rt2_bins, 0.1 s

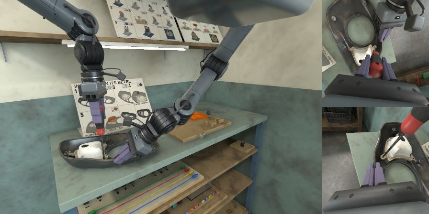R 278 197 896, 44 62 -65, 89 -22 39, 6. L 330 231 1040, -3 -2 -100, -85 52 2, 32. Base. Camera -224 364 1217, 79 -55 -26, -58 -82 -2

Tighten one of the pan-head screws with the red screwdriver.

0 128 128 128 128 128 128 254 128 129 129 129 129 160 254 128 128 128
